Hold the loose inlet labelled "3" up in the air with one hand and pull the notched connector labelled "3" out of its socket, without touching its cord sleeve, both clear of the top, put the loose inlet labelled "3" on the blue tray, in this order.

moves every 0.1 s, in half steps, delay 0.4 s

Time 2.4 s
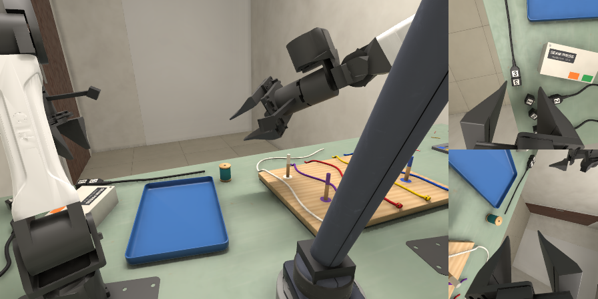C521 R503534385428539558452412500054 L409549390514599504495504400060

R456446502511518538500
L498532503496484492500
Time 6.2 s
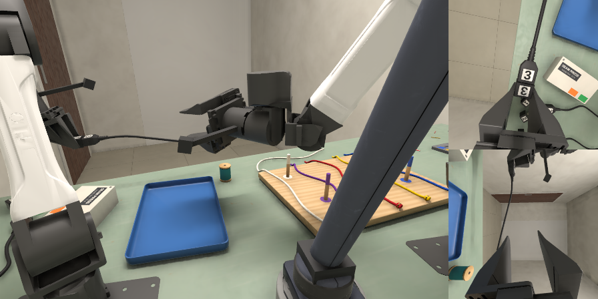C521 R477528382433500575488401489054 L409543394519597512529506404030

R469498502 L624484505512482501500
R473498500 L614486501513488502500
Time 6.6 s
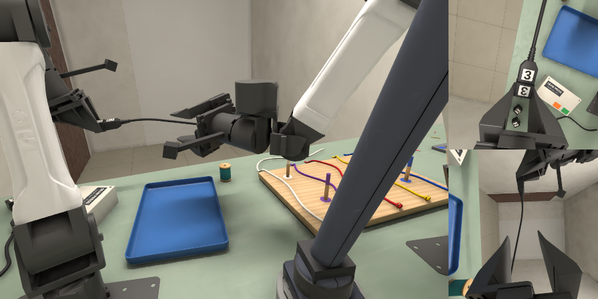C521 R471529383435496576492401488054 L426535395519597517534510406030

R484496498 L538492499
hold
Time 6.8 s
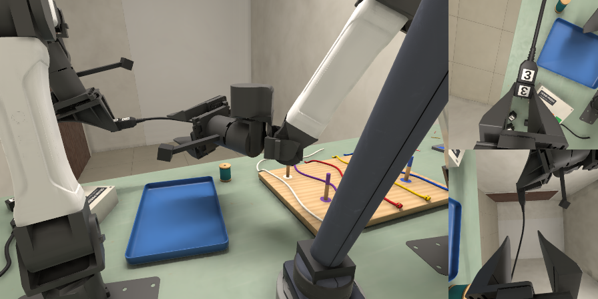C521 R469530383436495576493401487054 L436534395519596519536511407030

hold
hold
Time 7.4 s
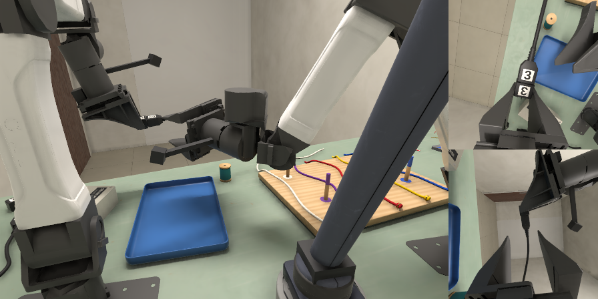C521 R467530383436493577495401487054 L450533393518596522536514408030

R479518532487508500500
R466516545484508501500
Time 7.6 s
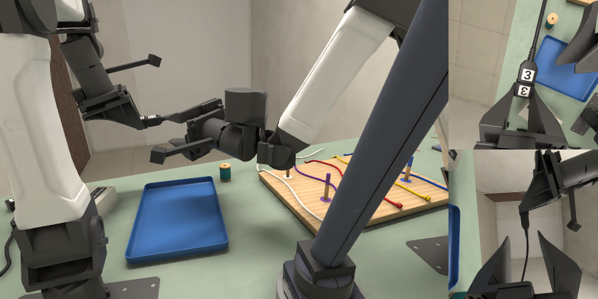C521 R467530383436493577495401487054 L450533394518596522536515408030

R456514555483508502500 L502494501504498501500
R451514556487504500500
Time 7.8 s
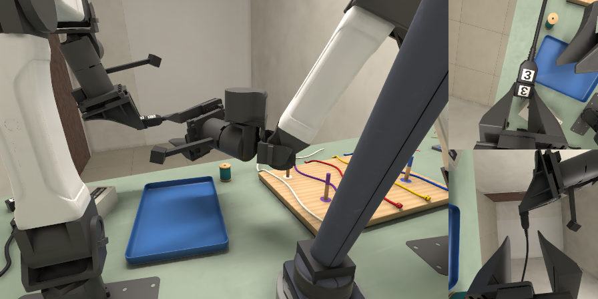C521 R467530383436493577495401487054 L450533394518596522536515408030

R451514556490502500500
R456516549
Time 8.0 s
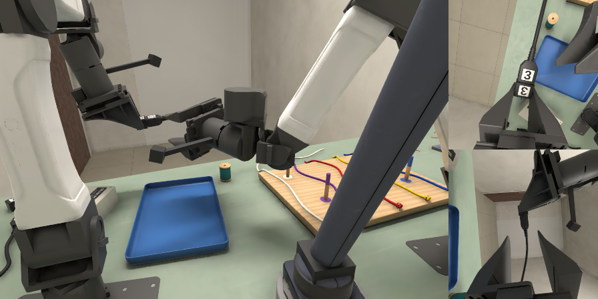C521 R467530384437493577496401487054 L450533394518596522536515408030

R460520543494498498500
R467518538
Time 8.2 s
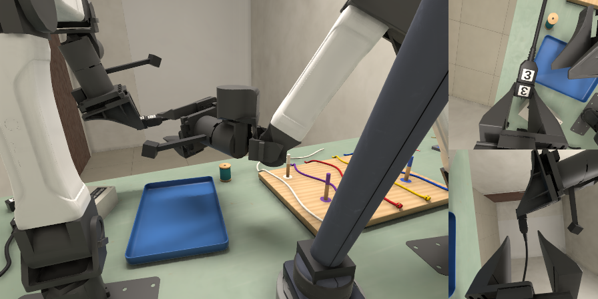C521 R464529386438494578497401490054 L450533394518596522536515408030

R473518532497498498500
R481516526
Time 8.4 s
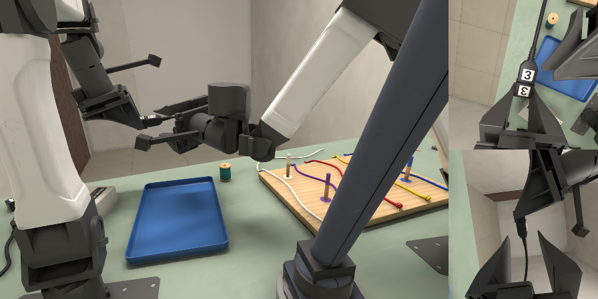C521 R461528391439494579499400492054 L450533394518596522536515408030

hold
R489518512
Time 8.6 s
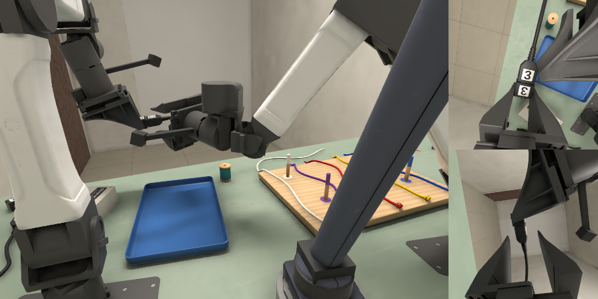C521 R458527394439494579499400492054 L450533394518596522536515408030

hold
R488518509497500498460
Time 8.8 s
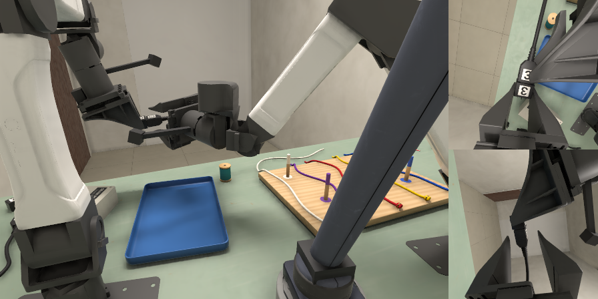C521 R457527396439494579500400493054 L450533394518596522536515408030

R489520512497500498460
R486520515497500500460
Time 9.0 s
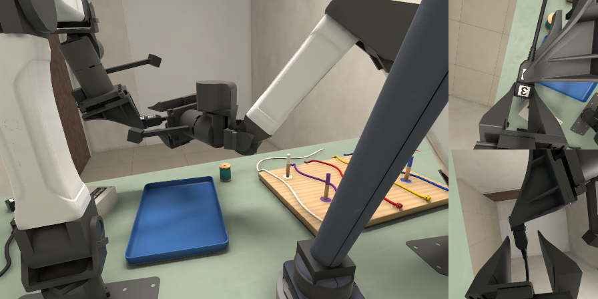C521 R456527397439494579500400493054 L450533394518596522536515408030

hold
hold
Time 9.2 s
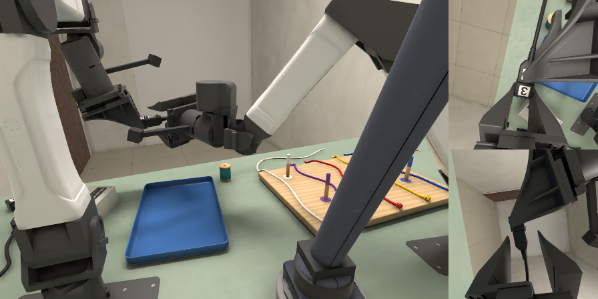C521 R456527397439494579500400493054 L450533394518596522536515408030

R489512512 L504494498
hold
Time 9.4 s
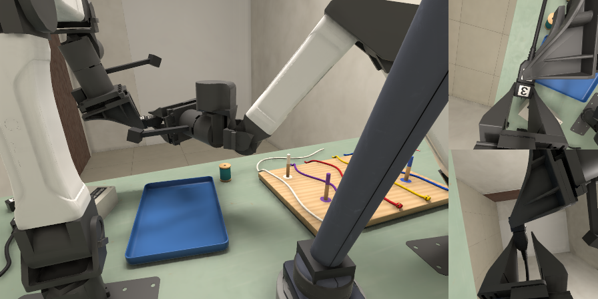C521 R456528397439495579499400493020 L450533394518596522536515408030

hold
hold
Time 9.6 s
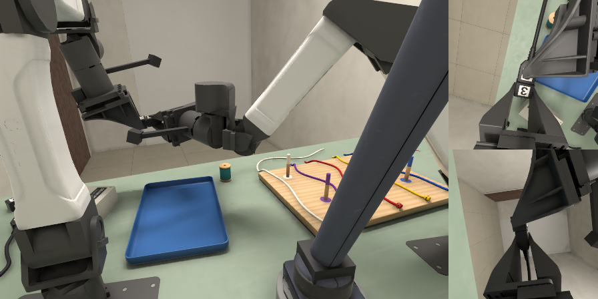C521 R455528397439495579499400493019 L449533394517596523536515408030

hold
R516498535499512502500 L483504492497496508500
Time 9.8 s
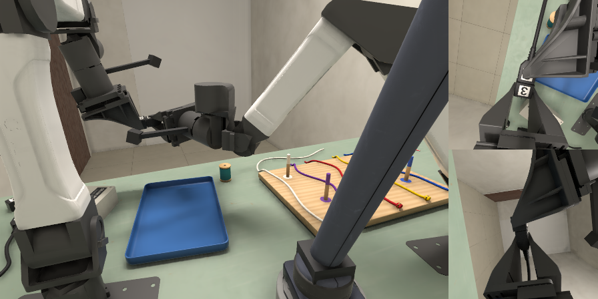C521 R455528397439495579500400493019 L449533394517596523537515408030

R540488560499526504500 L461512486491492518500
R564484588501540506500 L438520476486488529500
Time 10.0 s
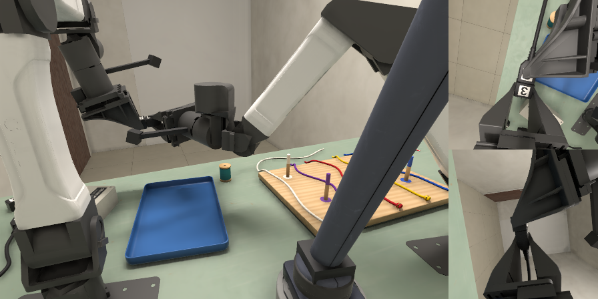C521 R455528397439495579500400493019 L449533394516596523537516408030

R589482614500554507500 L418526466480484537500
R614480638498566509500 L399530455474480545500
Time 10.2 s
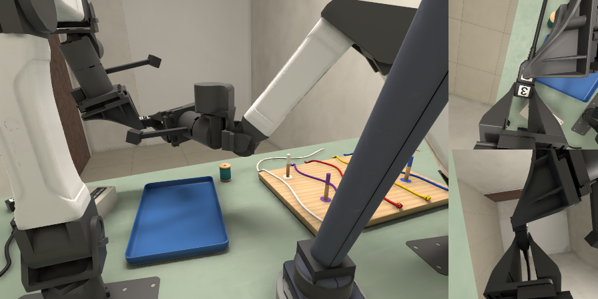C521 R455528397439495579500400493019 L449533394516596523537516408030

R637478657500580510500 L379534445470476553500
R659474674499590512500 L364538435464474561500
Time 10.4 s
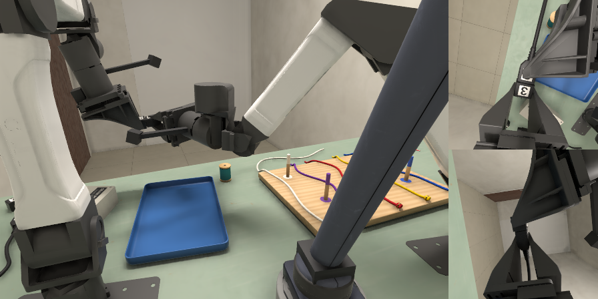C521 R455528398440495579500400493019 L448534394516596523537516408030

R679474689499598512500 L350540427461472566500
R694470698499606514500 L338542419459470572500
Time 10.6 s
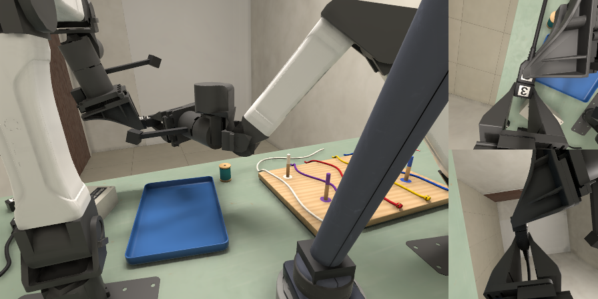C521 R456528398440495580500400493019 L448534394515596523537516409030

R710468707499614514500 L327542413455468576500
R721468713499618514500 L321542409453466580500
R729468719498622516500 L315542404450466583500
R730466717 L316542402
R730466717 L316542402
hold
hold
R500500500500500500500 L500500500500500500500
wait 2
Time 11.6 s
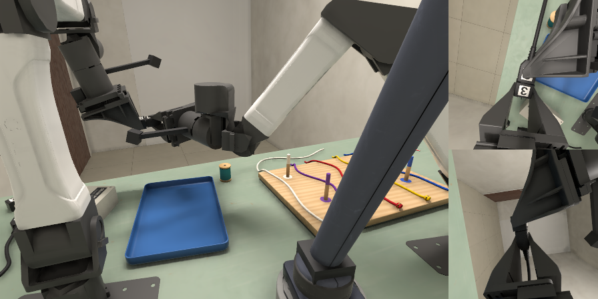C521 R457529400442495581499400494019 L446534393513597522538515409030

hold
hold
R533500550497522500500 L464510485492492514500
R557496580497536500500 L439518474485488526500
R582494611498552503500 L416526462480484537500
R604490635498564503500 L400532453475480544500
R607490637498566503500 L397534451474480545500
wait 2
R628486656498576506500 L379536442468476553500
R654484675497588508500 L360540430464474561500
R671482688497596508500 L346542422460470567500
R686480699497604508500 L335544417457470570500
R692480704497606508500 L330544413455468574500
R698480706498608509500 L328544409
L330544410455468574500
R697480705498608509500 L330544410
hold
R698480703
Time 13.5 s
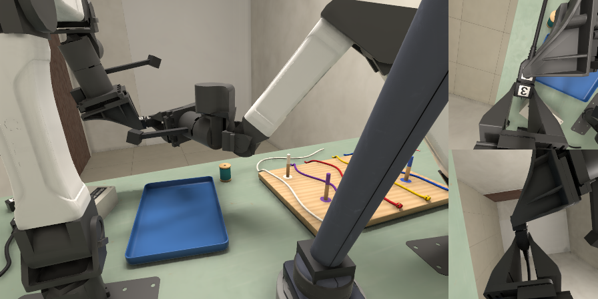C521 R457529399441495581500400494019 L446534393514597522538515409030

hold
R490496487502492501500 L519494504503504492500
